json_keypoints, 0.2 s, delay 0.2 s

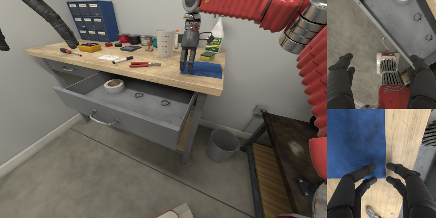R 645 -327 927, 0 0 -100, -77 63 0, 22, tips 18 -19 147, 18 19 147, -18 19 147, -18 -19 147. L 582 145 1072, 0 0 -100, 0 -100 0, 126, tips 18 74 147, 18 -74 147, -18 -74 147, -18 74 147. Camera 187 -30 1131, 70 -27 -66, -36 -93 0
{"right": {"points": [644.9, -326.5, 1047.2, 661.2, -339.9, 927.3, 628.8, -313.4, 927.2], "thumb": [18.4, -19.1, 146.6], "index": [18.4, 18.8, 146.7], "middle": [-18.4, 18.8, 146.7], "ring": [-18.4, -18.8, 146.7]}, "left": {"points": [582.6, 145.2, 1192.0, 582.4, 72.1, 1072.0, 582.4, 218.2, 1072.0], "thumb": [18.4, 74.0, 146.6], "index": [18.4, -74.0, 146.6], "middle": [-18.4, -74.0, 146.6], "ring": [-18.4, 74.1, 146.5]}}

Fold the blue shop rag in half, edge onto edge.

{"right": {"points": [645.0, -326.0, 1044.2, 661.4, -339.6, 924.2, 628.6, -312.8, 924.1], "thumb": [18.4, -18.8, 147.2], "index": [18.4, 19.1, 146.8], "middle": [-18.4, 19.1, 146.8], "ring": [-18.4, -19.1, 146.8]}}
